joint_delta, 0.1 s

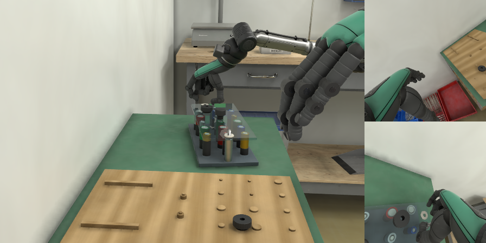R joints 55 80 -33 104 55 -78 53, 551 -468 899, 1 -1 -100, 84 -55 1, 25, tips 16 19 107, 16 75 108, 7 43 74, -10 40 66, -21 39 59. L joints 108 79 -52 122 88 -99 41, 441 295 1094, 0 1 -100, -100 1 0, 96, tips 15 12 123, 21 -106 124, 4 -106 125, -13 -107 122, -28 -104 102. Torso joints 161. Base. Camera 603 702 1227, 1 -95 -31, -100 -1 1

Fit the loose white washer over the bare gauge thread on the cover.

R503493499497488487515501t500500500i500500500m500500499l500500500 B500500500
